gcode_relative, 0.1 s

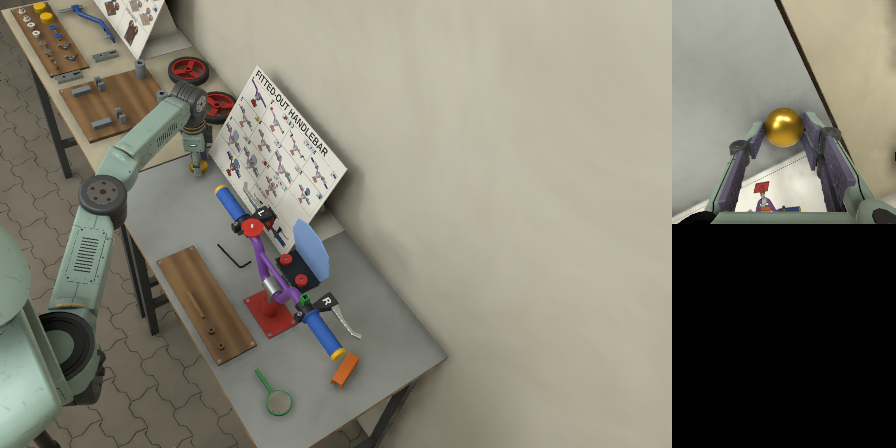R 729 526 23, 7 4 -100, 49 87 7, 48. Base. Camera 256 -554 1263, 44 45 -78, 82 -56 14

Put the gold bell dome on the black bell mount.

G91 G1 X0.5 Y-2.1 Z14.1 A0.0 B0.0 C0.0 S39.1
